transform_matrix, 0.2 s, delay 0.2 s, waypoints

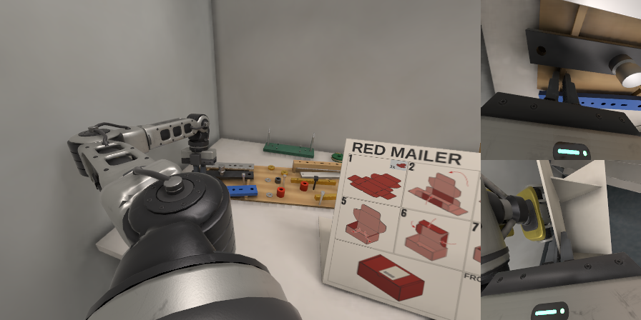R 242 -110 174, -47 35 -81, 87 0 -50, 3. L 77 637 21, -8 -20 -98, 91 -41 0, 9. Base. Head 74 29. Camera 67 87 404, 25 84 -48, 96 -28 0
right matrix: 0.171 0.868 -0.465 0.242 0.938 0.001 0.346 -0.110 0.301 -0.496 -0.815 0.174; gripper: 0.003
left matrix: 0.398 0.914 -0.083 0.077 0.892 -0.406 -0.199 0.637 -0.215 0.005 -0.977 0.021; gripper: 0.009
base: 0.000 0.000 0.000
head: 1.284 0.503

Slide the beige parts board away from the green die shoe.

right matrix: 0.159 0.865 -0.476 0.242 0.941 0.014 0.339 -0.111 0.300 -0.501 -0.812 0.176; gripper: 0.000
left matrix: 0.364 0.927 -0.087 0.059 0.904 -0.374 -0.207 0.615 -0.225 -0.003 -0.974 0.022; gripper: 0.000
